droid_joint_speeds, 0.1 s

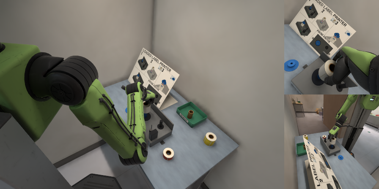R joints -7 25 116 -81 45, 431 -320 156, 0 0 -100, 82 -58 0, 36, tips 15 11 124, 15 78 125, 6 45 62, -10 43 56. Torso joints 861. Base. Camera -226 -384 859, 72 10 -68, 14 -99 1

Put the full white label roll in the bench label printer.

[-0.05, -0.05, -0.12, 0.19, -0.06, 0.79, 0.000, 0.000, 0.000, 0.000, 0.000, 0.000, 0.000, 0.000, 0.000, 0.000, 0.000, 0.000, 0.000, 0.000, 0.000, 0.00]
